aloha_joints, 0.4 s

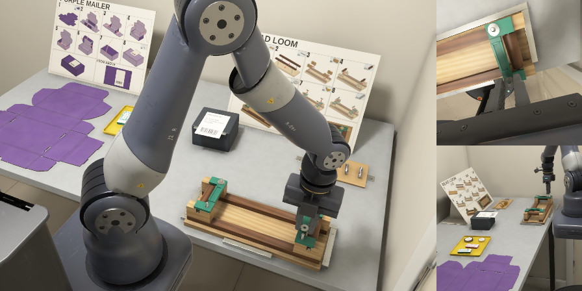R joints 56 33 104 0 44 -56, 273 -316 109, 0 1 -100, 0 -100 -1, 17. Torso joints 539. Base. Camera -317 -341 789, 72 28 -64, 38 -92 2
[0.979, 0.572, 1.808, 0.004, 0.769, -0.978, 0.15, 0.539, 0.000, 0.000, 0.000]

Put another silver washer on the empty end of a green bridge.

[0.995, 0.583, 1.824, 0.004, 0.742, -0.993, 0.00, 0.539, 0.000, 0.000, 0.000]
